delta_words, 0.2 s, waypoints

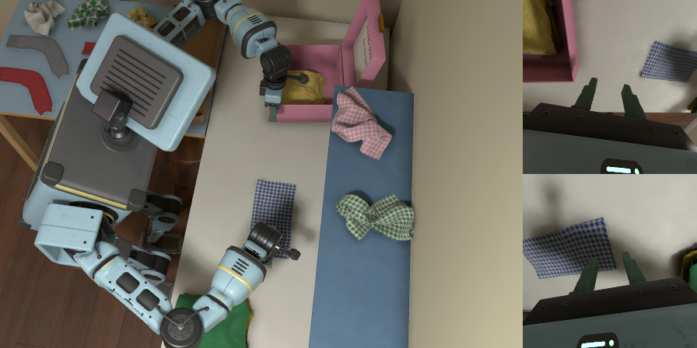R 3 1550 503, 3 99 14, -13 15 -98, 45. L 28 1453 927, -2 98 -20, -14 -20 -97, 45. Base. Camera 2399, -1 90 44, 100 1 0

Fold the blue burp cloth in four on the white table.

R right 1 down 6 away 2 tipnear 1 close 3 L right 0 tipaway 0 B500500500
